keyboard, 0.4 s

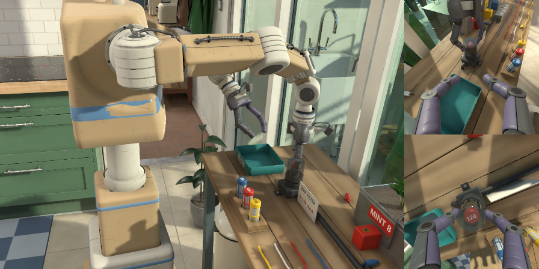R 298 572 988, 0 100 0, -25 0 -97, 44, tips 0 -30 146, 0 30 146. L 188 516 1101, 51 66 -55, -74 0 -68, 43, tips 0 30 146, 0 -30 147. Base. Camera 671, 1 44 90, 100 -2 0

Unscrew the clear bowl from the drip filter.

R> r1 q48 x15
